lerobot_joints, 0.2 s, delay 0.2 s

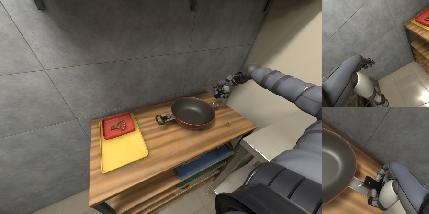R joints -25 94 23 76 99 -53 -8, 502 -638 128, 0 0 -100, 99 -11 0, 14, tips 17 26 107, 18 65 109, 6 45 62, -10 42 56, -22 42 51. L joints -5 70 55 125 84 -107 19, 352 447 256, 0 0 -100, -100 0 0, 96, tips 15 12 123, 21 -106 124, 4 -106 125, -13 -107 122, -28 -104 102. Torso joints 666. Base. Head -27 39. Camera 126 -39 528, 69 -35 -63, -45 -89 0
{"right_j1.pos": -24.7, "right_j2.pos": 93.5, "right_j3.pos": 23.5, "right_j4.pos": 75.8, "right_j5.pos": 98.5, "right_j6.pos": -52.8, "right_j7.pos": -8.4, "right_grip.pos": 15, "right_thumb_x.pos": 17.3, "right_thumb_y.pos": 25.9, "right_thumb_z.pos": 107.3, "right_index_x.pos": 17.9, "right_index_y.pos": 65.1, "right_index_z.pos": 108.8, "right_middle_x.pos": 6.4, "right_middle_y.pos": 45.4, "right_middle_z.pos": 62.3, "right_ring_x.pos": -10.1, "right_ring_y.pos": 42.5, "right_ring_z.pos": 56.0, "right_little_x.pos": -22.4, "right_little_y.pos": 41.6, "right_little_z.pos": 50.5, "left_j1.pos": -5.1, "left_j2.pos": 69.9, "left_j3.pos": 54.8, "left_j4.pos": 125.1, "left_j5.pos": 84.1, "left_j6.pos": -107.2, "left_j7.pos": 19.1, "left_grip.pos": 100, "left_thumb_x.pos": 15.0, "left_thumb_y.pos": 12.0, "left_thumb_z.pos": 123.1, "left_index_x.pos": 21.1, "left_index_y.pos": -105.7, "left_index_z.pos": 124.2, "left_middle_x.pos": 4.0, "left_middle_y.pos": -106.2, "left_middle_z.pos": 125.3, "left_ring_x.pos": -12.6, "left_ring_y.pos": -106.9, "left_ring_z.pos": 121.5, "left_little_x.pos": -28.2, "left_little_y.pos": -104.4, "left_little_z.pos": 102.2, "t1.pos": 665.7, "forward.pos": 0.0, "left.pos": 0.0, "turn_left.pos": 0.0, "pan.pos": -26.9, "tilt.pos": 39.0}

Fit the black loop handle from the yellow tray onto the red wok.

{"right_j1.pos": -26.5, "right_j2.pos": 92.9, "right_j3.pos": 21.9, "right_j4.pos": 77.7, "right_j5.pos": 97.6, "right_j6.pos": -49.2, "right_j7.pos": -6.8, "right_grip.pos": 0, "right_thumb_x.pos": 17.5, "right_thumb_y.pos": 32.5, "right_thumb_z.pos": 103.8, "right_index_x.pos": 19.4, "right_index_y.pos": 54.9, "right_index_z.pos": 104.1, "right_middle_x.pos": 6.5, "right_middle_y.pos": 45.4, "right_middle_z.pos": 62.2, "right_ring_x.pos": -10.2, "right_ring_y.pos": 42.6, "right_ring_z.pos": 55.9, "right_little_x.pos": -22.1, "right_little_y.pos": 41.6, "right_little_z.pos": 50.4, "left_j1.pos": -5.1, "left_j2.pos": 69.9, "left_j3.pos": 54.8, "left_j4.pos": 125.2, "left_j5.pos": 84.1, "left_j6.pos": -107.3, "left_j7.pos": 19.1, "left_grip.pos": 100, "left_thumb_x.pos": 15.0, "left_thumb_y.pos": 12.0, "left_thumb_z.pos": 123.1, "left_index_x.pos": 21.1, "left_index_y.pos": -105.7, "left_index_z.pos": 124.2, "left_middle_x.pos": 4.0, "left_middle_y.pos": -106.2, "left_middle_z.pos": 125.3, "left_ring_x.pos": -12.6, "left_ring_y.pos": -106.9, "left_ring_z.pos": 121.5, "left_little_x.pos": -28.2, "left_little_y.pos": -104.4, "left_little_z.pos": 102.2, "t1.pos": 665.8, "forward.pos": 0.0, "left.pos": 0.0, "turn_left.pos": 0.0, "pan.pos": -26.9, "tilt.pos": 39.0}
